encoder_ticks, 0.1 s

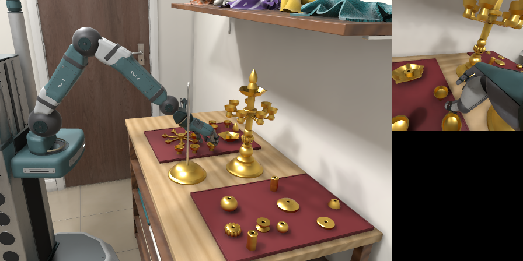R joints -3 26 110 -3 43, 673 68 66, 26 43 -87, 87 -50 1, 33, tips 15 14 124, 15 80 125, 6 44 74. Torso joints 472. Base. Camera 561 -1132 619, 5 92 -39, 100 -4 3
2012,2342,3299,2017,2540,33,15,14,124,15,80,125,6,44,74,472,0,0,2048

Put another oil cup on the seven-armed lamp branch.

1992,2368,3272,2018,2538,32,15,14,124,15,80,125,6,43,73,472,0,0,2048
